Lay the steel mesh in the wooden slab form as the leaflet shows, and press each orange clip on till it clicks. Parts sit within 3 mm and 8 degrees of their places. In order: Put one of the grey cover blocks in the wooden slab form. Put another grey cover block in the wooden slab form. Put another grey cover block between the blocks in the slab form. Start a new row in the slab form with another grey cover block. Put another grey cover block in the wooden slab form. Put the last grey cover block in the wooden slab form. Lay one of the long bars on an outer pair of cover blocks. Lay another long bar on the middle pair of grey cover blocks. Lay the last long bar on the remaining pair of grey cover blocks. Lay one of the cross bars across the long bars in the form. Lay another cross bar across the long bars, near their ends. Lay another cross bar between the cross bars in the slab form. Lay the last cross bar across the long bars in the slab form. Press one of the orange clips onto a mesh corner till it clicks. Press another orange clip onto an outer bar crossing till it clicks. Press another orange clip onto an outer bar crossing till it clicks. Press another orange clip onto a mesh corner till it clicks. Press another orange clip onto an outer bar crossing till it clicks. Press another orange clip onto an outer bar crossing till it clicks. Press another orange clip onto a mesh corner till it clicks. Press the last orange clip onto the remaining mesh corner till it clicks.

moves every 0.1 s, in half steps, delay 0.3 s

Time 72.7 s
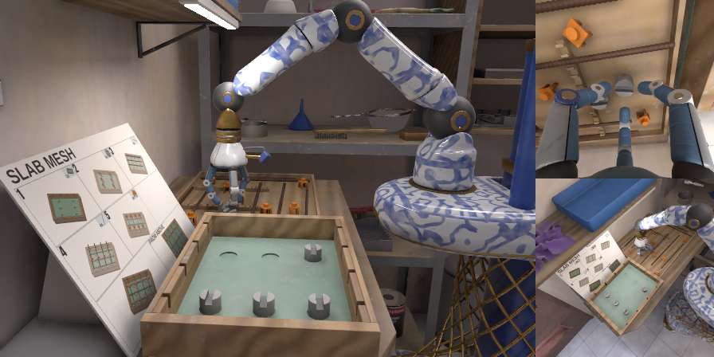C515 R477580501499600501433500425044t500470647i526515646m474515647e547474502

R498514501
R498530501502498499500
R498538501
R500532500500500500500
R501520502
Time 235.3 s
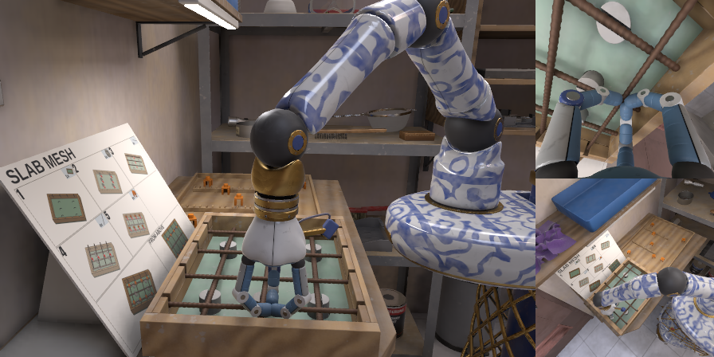C515 R501585384496600500494500400002t500488632i505506633m495506633e558479427

hold
R500500500t500517486i480485476m521485476
R500502500t500508493i491492488m509492488
Rt500497500i506501498m494501498
Rt500492501i512504500m488504500
Rt500492502
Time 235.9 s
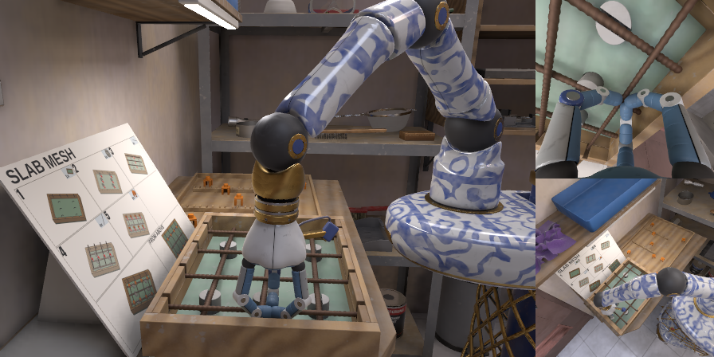C515 R501585384496600500494500400002t500487632i505506633m495506633e558480427

Rt500493501i509504502
Rt500498500
R500496500m499501500
R502482503t500501500
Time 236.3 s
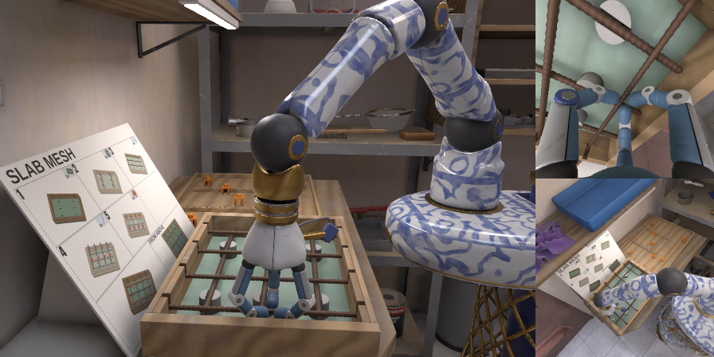C515 R501585384496600500494500400020t500480633i515509632m485509632e558480427

R504464510t500501500
R509454534
R513452560
R520466591
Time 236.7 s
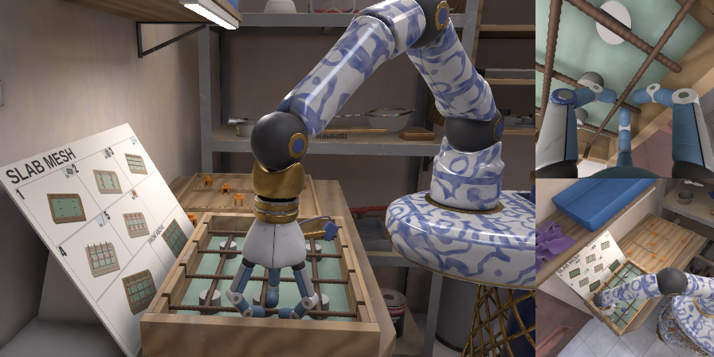C515 R501583384496600500494500400024t500479633i518510633m483510633e559477428

R527484613e527444556
R530496625501502497500e527450556
R530500625
R529500628
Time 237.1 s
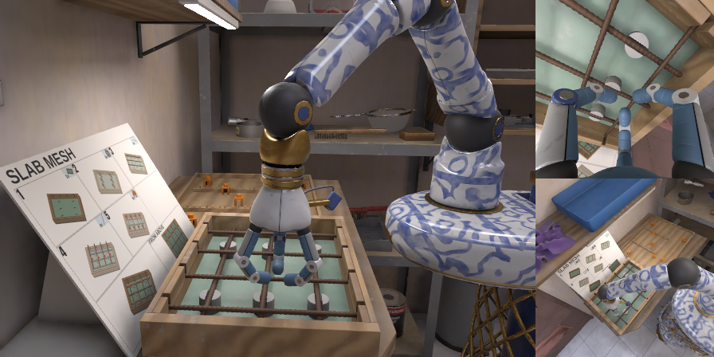C515 R505575398496600500494499400024t500480632i518510633m483510633e564466438

R530500625
R530500625502500496500
R530500625
R531500627
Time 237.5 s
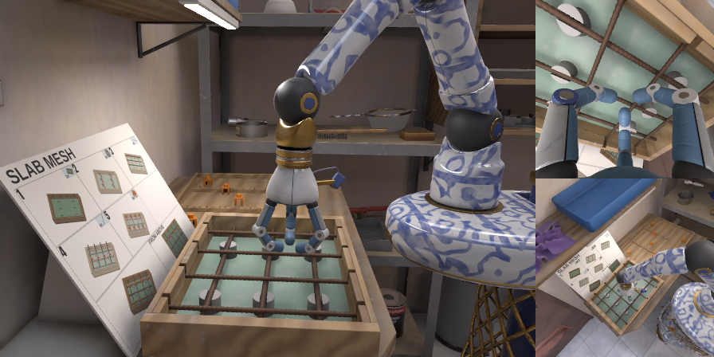C515 R511575425496600499493499400024t500480632i518510633m483510633e570457451

R531498627
R528500626501502497500
R529502623
R526516611
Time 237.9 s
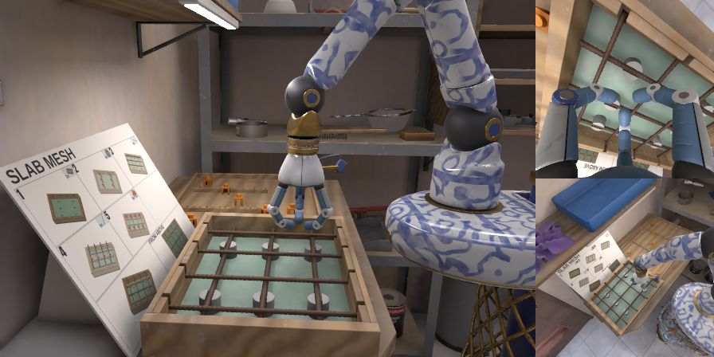C515 R518575454498600500493500400024t500480632i518510633m483510633e574452463

R520528591
R513540555
R508540528
R504526510
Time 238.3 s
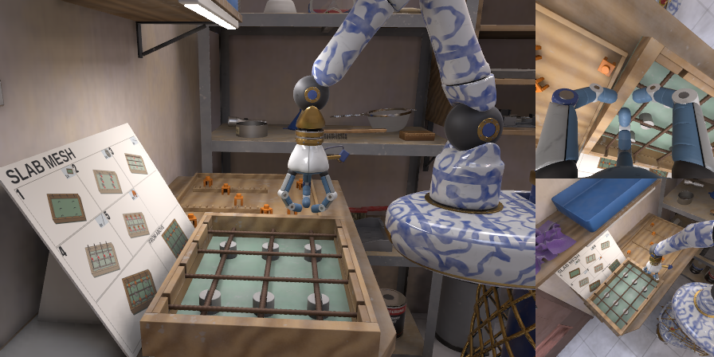C515 R524577475499600499493499400024t500480632i518510633m483510633e575452471

hold
hold
hold
hold
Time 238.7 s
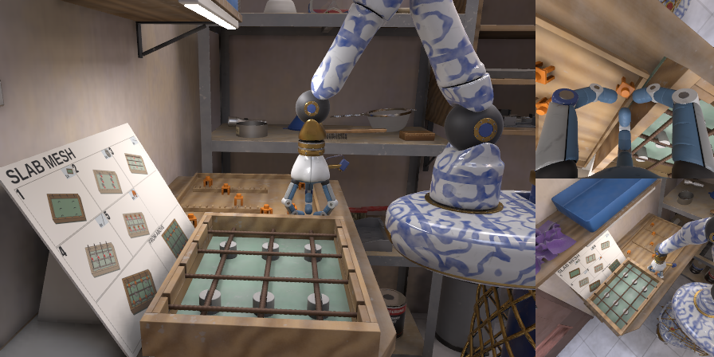C515 R525584480499600500493500400024t500480632i518510633m483510633e570454473

hold
R499500498
hold
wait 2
R500510500
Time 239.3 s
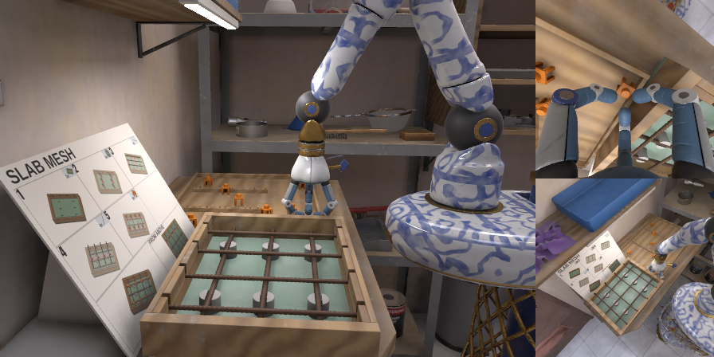C515 R525584480499600500493500400024t500480632i518510633m483510633e570454473

R502518499
R501524497
R501522497i499502500
R501516497i499503501
Ri499504501
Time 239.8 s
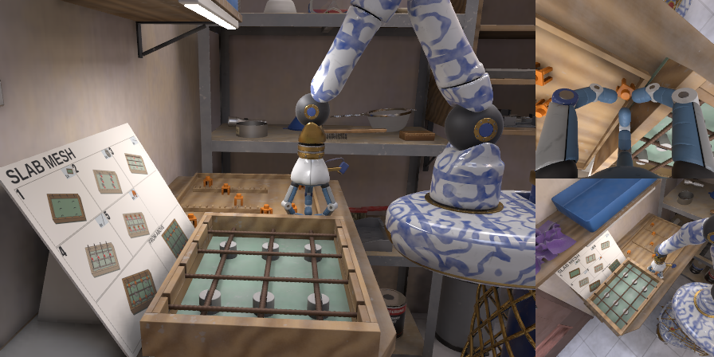C515 R525586480499600500493500400023t500480632i518508632m483510633e568455473

Ri499505501
hold
Rt500503500i496503501m503500500
Rt500505500i495500500m505498500
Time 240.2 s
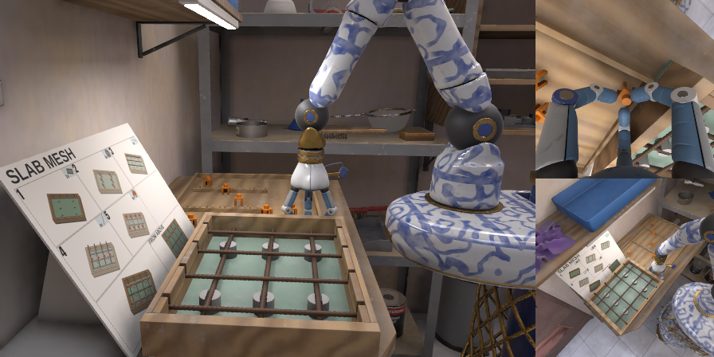C515 R525588481499600499493499400023t500480633i518507632m483509632e567456474

hold
Rt500504500i494500500m505498500
Rt500504500i494500500m505498500
Rt500504500m505498500
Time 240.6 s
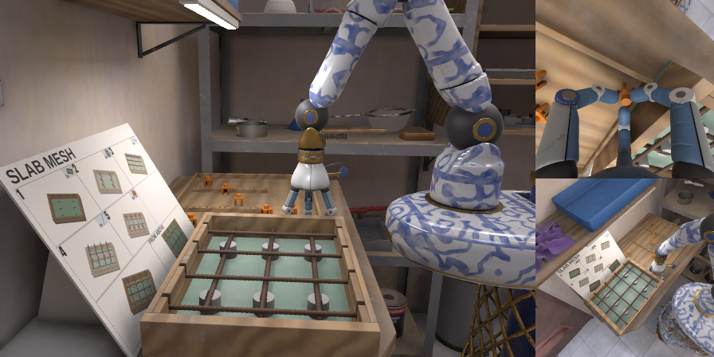C515 R525588480499600499493499400016t500484632i515506632m486507633e567456474

Rt500504500i498503500m501501500
Rt500503498i493500496m506498496
Rt500510492i483494487m515492487
Rt500516486i475489477m523487477
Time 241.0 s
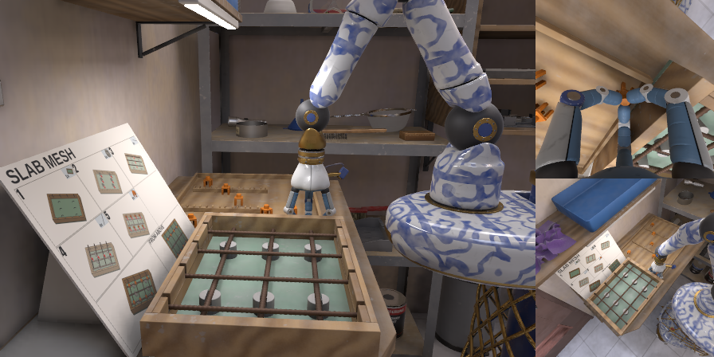C515 R525588480499600499493499400010t500488633i513504633m488506633e567456474

Rt500517485i473488475m525486475
hold
hold
R498486497e511494484
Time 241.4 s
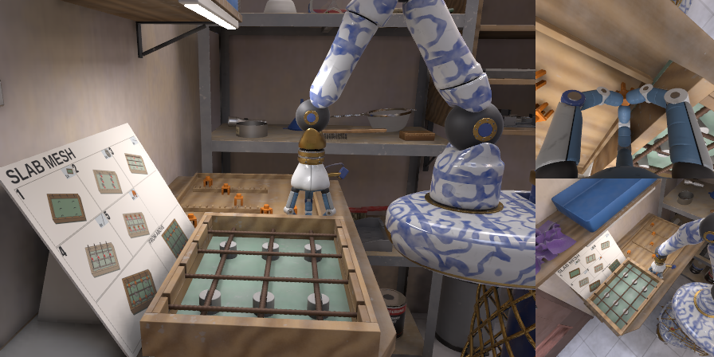C515 R525588480499600499493499400008t500489632i513504632m489506632e567456474

R498464497
R498434492
R493416485
R480424460
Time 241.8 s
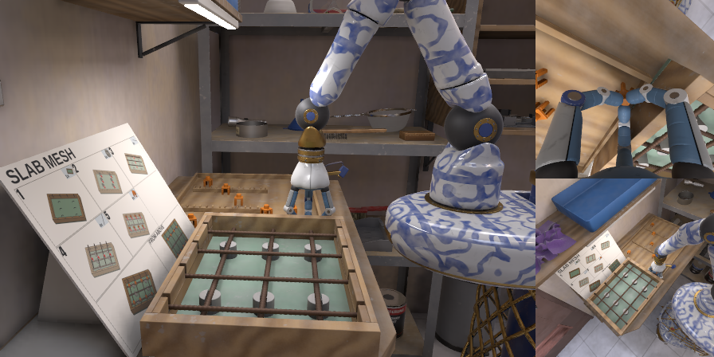C515 R525585480499600500493500400008t500489632i512504633m489505632e570454472

R468444435
R452470410502498499500
R444490393
R441500384500498500500
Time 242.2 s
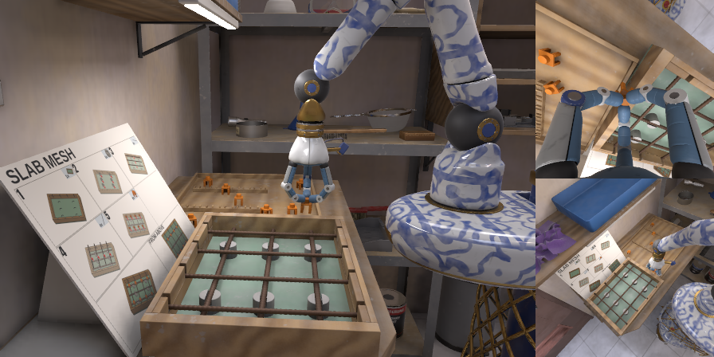C515 R521570472499600500493500400008t500489632i512504633m489505632e579450469

R440500382498498501500
R442500383498496501500
R441502384
R441502384498498501500
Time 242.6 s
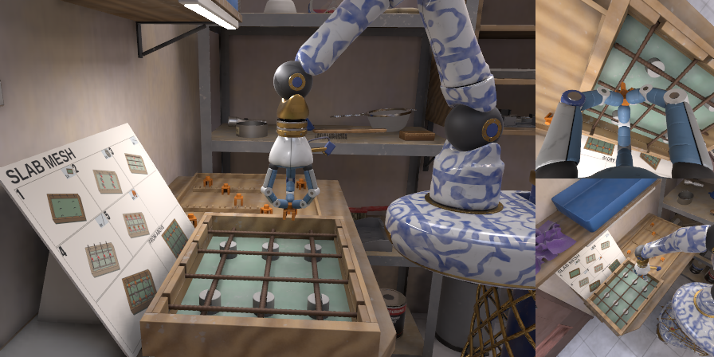C515 R509568449499600501494501400008t500489632i512504633m489505632e571454461

R441500384498498501500e456548440
R441500384
R441500384497498502500
R438500383497496502500
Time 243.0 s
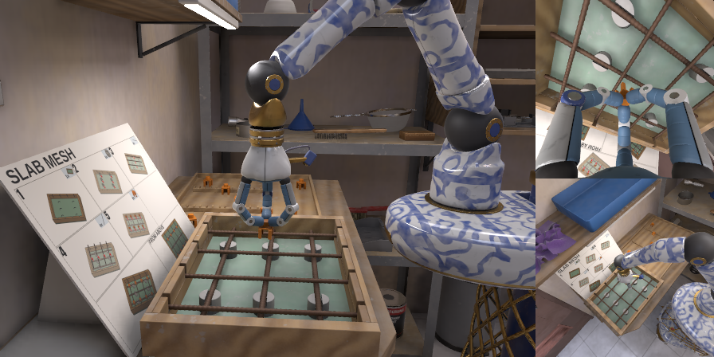C515 R496569425499600502496502400008t500489632i512504633m489505632e561463449

R440502387
R443510396
R450520411i474488473m526487474
R465530439
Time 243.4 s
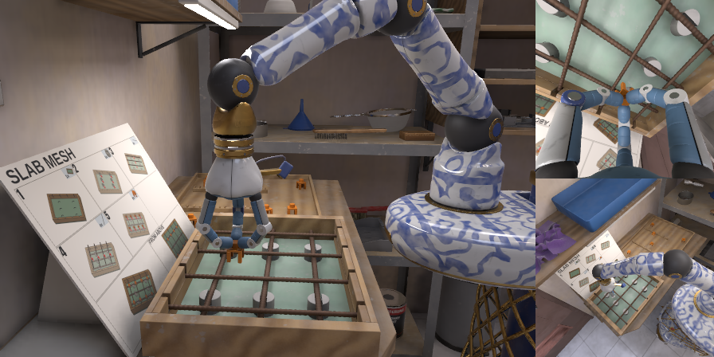C515 R484568401499600501498501400008t500489632i512504633m489505632e552478437

R480536468
R491524489
hold
hold
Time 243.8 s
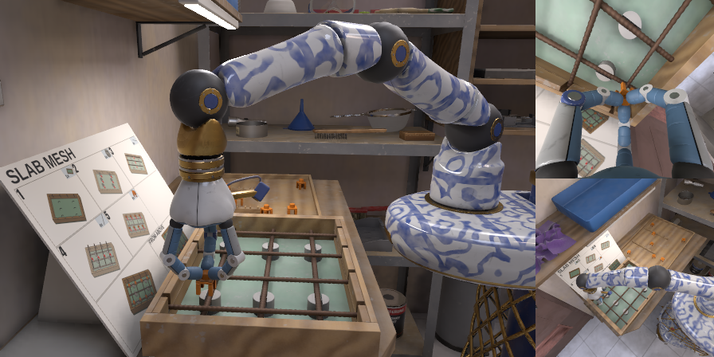C515 R477574387499600501498501400008t500489632i512504633m489505632e545495429

hold
hold
R501512502500494500500
R503526501500490500500
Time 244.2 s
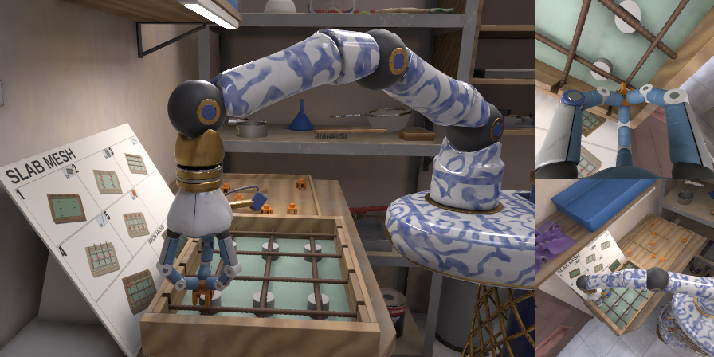C515 R476575386498600500498500400008t500489632i512504633m489505632e545496429

R502532499
R500528500
R500524500
R500520500
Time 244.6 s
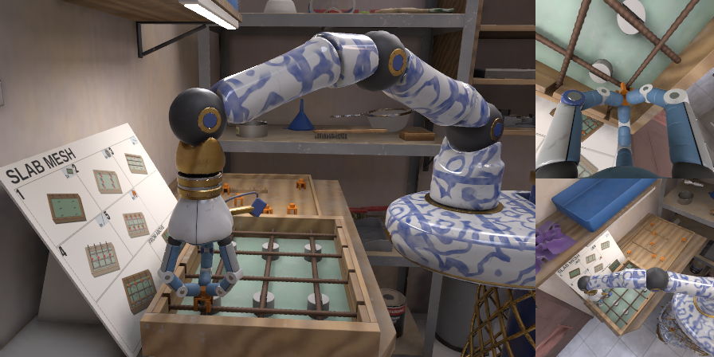C515 R477579386498600500502500400008t500489632i512504633m489505632e544497429

R500518500
R500522500
Ri474488475m525487475
R500518500
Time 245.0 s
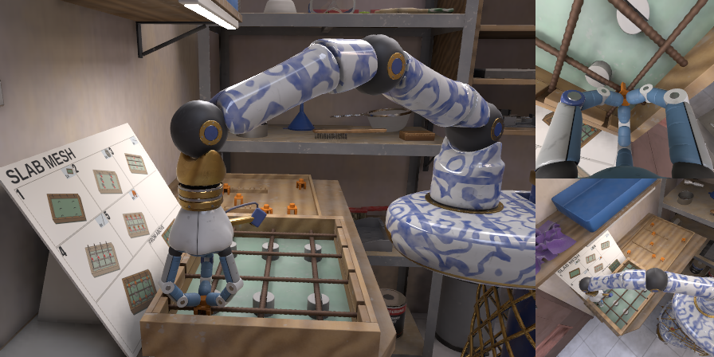C515 R477582386498600500502500400008t500489632i512504632m489505632e544498429

R500510500
R500500500
R500498500
hold
hold
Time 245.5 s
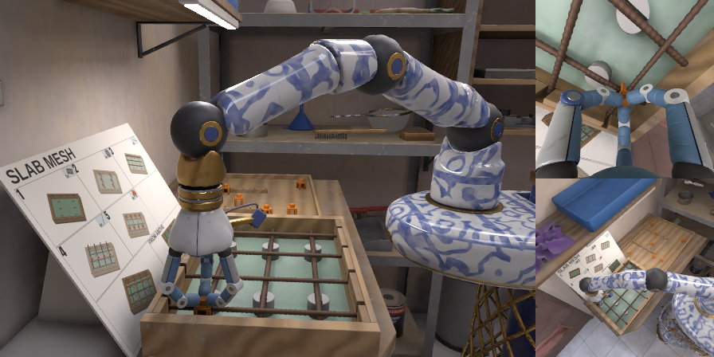C515 R477582386498600500502500400008t500488632i512504632m489505632e544498429

Rt500510493i485493489m514492489
R501500502t500500499i499500500m501500500
Rt500499500i501500500m499500500
Rt500498500i502501500m499501500
Rt500497500i502501500m498501500
R500498500t500497500i502502500m498501500
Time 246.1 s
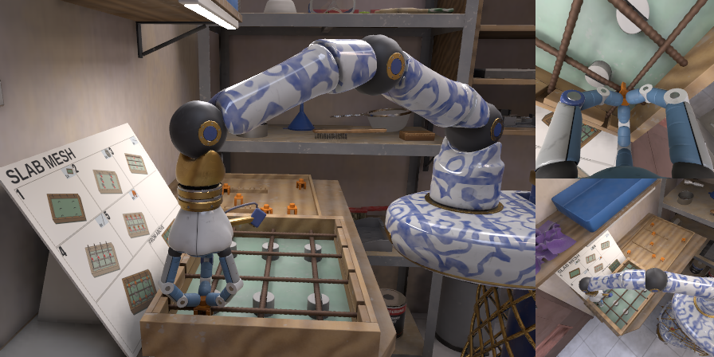C515 R477582386498600500502500400010t500488632i513504633m488505633e544498429

R500482500t500492500i507505500m492505500
R500464500t500492501i506506500m492506500
R501442506m494504500
R503430517m498502500
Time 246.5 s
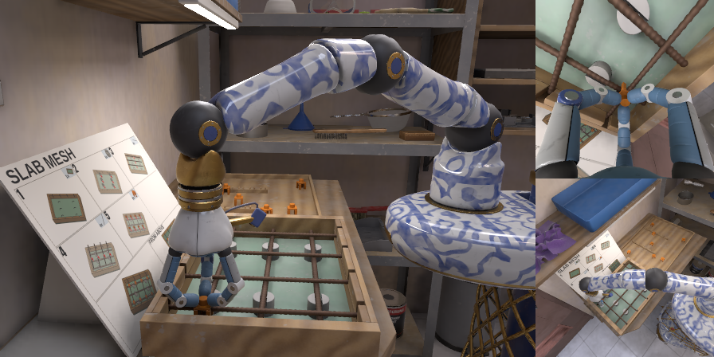C515 R477581387498600500502500400015t500485632i515505633m486506633e544498429

R508444544t500499500
R515470575502502499500i500501500
R519488603502506499500e527424547
R522494620500508500500e529424555
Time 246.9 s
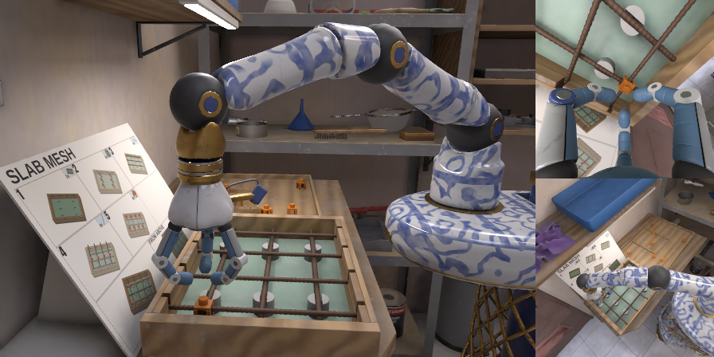C515 R477569389498600500502500400030t500477633i520511633m480511633e546489432

R525498628500510500500e528434558
R523498629502510499500
R523498629501510497500
R521498630501508497500
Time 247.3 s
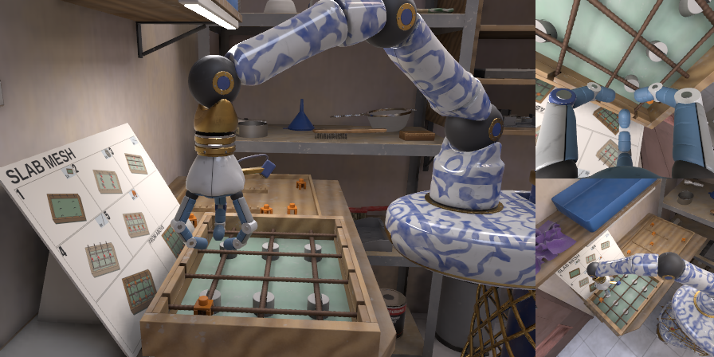C515 R481567411498600500498500400030t500477633i520511633m480511633e552473444

R504500624502508499500
R482500619502508499500
R454500613502510499500
R433500609502510499500
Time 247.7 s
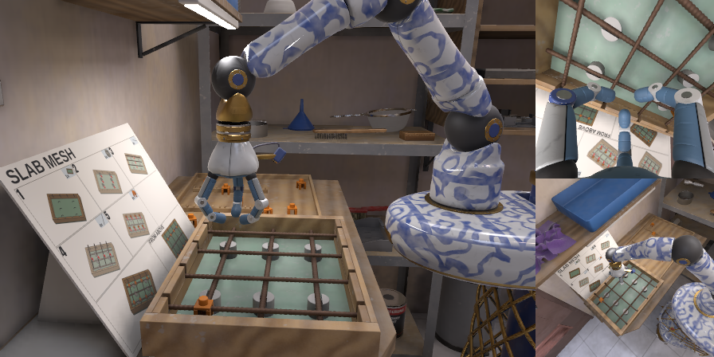C515 R486567438498600500491500400030t500477633i520511633m480511633e556465456

R424500610502510499500
R423502608502508499500
R425500607501508502500
R428502605501508502500
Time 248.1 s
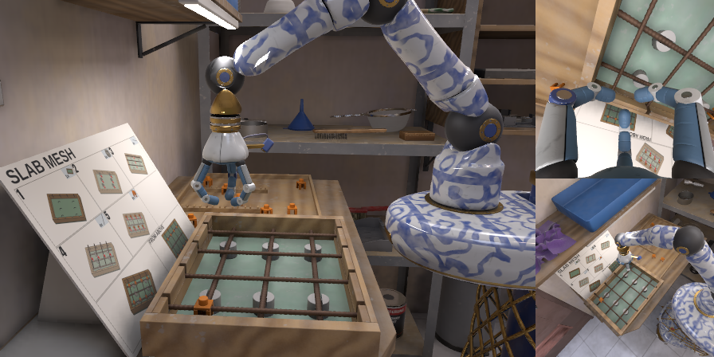C515 R475567461499600501485500401030t500477633i520511633m480511633e548471465

R439508591501506502500
R449522574499504503500
R467548546
R485570521501502502500
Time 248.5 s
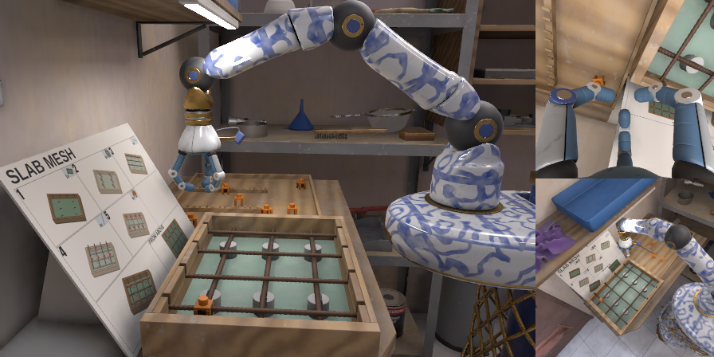C515 R460567483500600501479501402030t500477633i520511633m480511633e537485475

R495568503
R499554498
R500530500
hold
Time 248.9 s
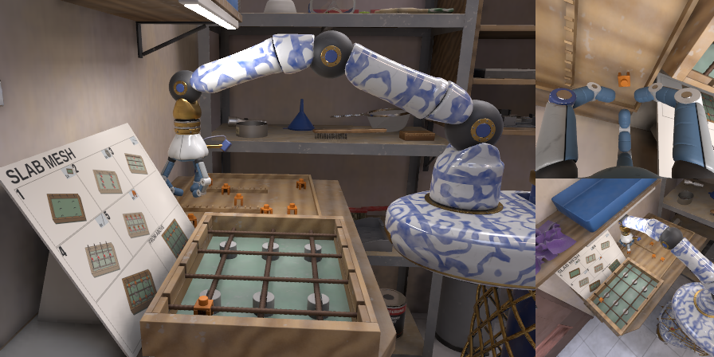C515 R454579491500600501478501403030t500477633i520511633m480511633e532495479

hold
hold
R502508499t500505500i496498500m505498500
R502518499
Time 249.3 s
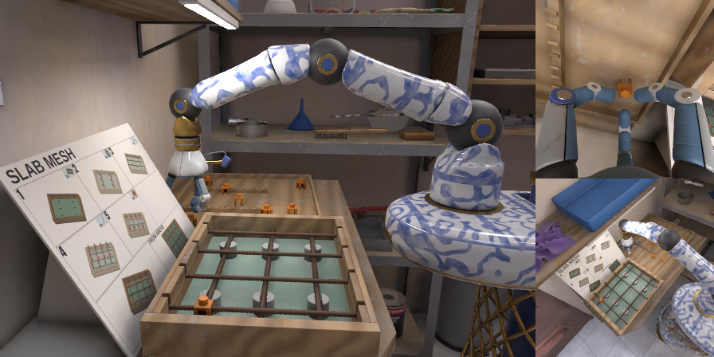C515 R454583492499600502477501403030t500477633i520511633m480511633e532497479

R502524499t500505500i496497500m504498500
R500522500t500504500i496497500m504497500
R500514500t500503500i496497500m504497500
Rt500503500i495498500m504497500e497504495
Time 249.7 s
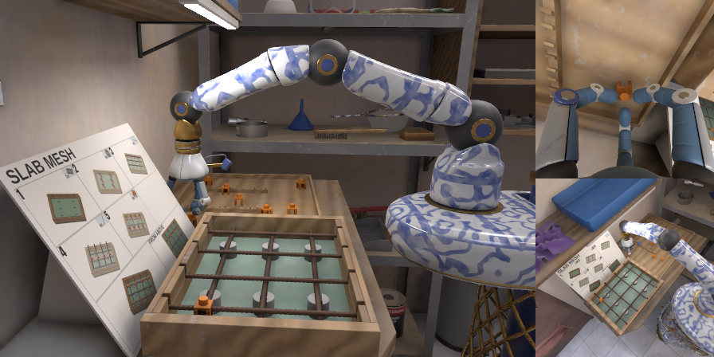C515 R454586491499600502478501403021t500482633i517510633m484510633e531498479

Rt500504500i495498500m505497500
Rt500504500i495498500m505498500
Rt500500499i499499500m501500500
Rt500507495i490494492m510494492
